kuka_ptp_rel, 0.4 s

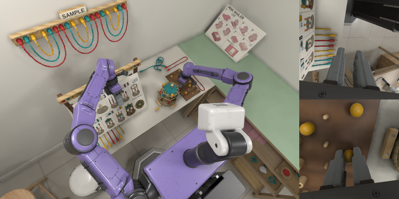R joints 109 75 43 96 -68 -72 23, 454 -456 39, 0 0 -100, -26 96 0, 17. L joints 119 14 62 71 98 130 -90, 471 67 312, -50 1 -87, -87 2 50, 19. Torso joints 781. Base. Camera 122 215 1096, 31 -33 -89, -59 -80 9

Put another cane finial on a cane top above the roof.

R: PTP_REL {A1 12.69, A2 6.54, A3 2.26, A4 9.83, A5 6.30, A6 -19.16, A7 11.42}
R: GRIP(13.2)
L: PTP_REL {A1 -0.03, A2 -0.06, A3 -0.04, A4 -0.12, A5 -0.02, A6 0.05, A7 -0.11}
